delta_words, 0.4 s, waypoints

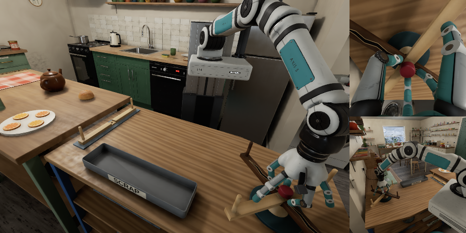R 345 420 292, 0 100 0, 5 0 100, 46, tips 0 -31 146, 100 -33 139, 17 26 146, -18 25 146, -100 -33 139. Camera 510, 2 52 85, 100 -4 0

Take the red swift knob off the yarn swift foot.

R down 1 cw 43 open 1t500499500i513496491m501500500r499501500l488496491
